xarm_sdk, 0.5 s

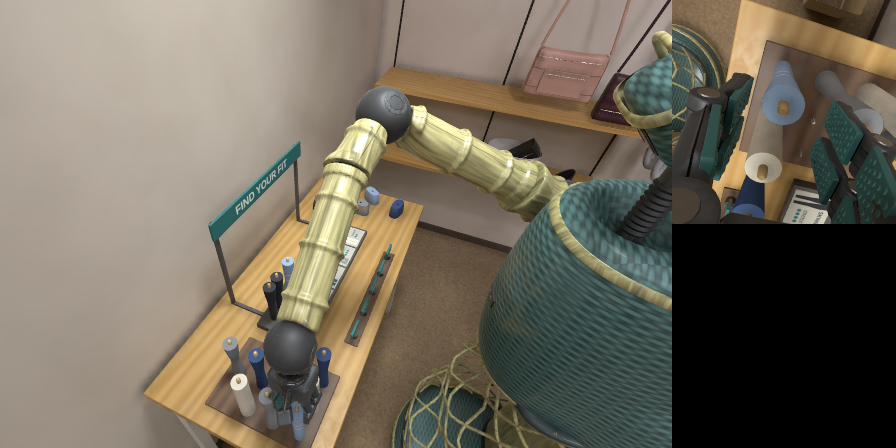R 556 329 207, 0 0 -100, 100 -8 0, 56. Camera 413 579 963, 21 -71 -67, -95 -32 4
arm.set_servo_cartesian([556.2, 329.5, 207.1, 179.8, 0.0, 85.5])
arm.set_gripper_position(423)

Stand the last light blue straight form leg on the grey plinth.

arm.set_servo_cartesian([556.1, 328.8, 184.1, 179.8, -0.1, 85.5])
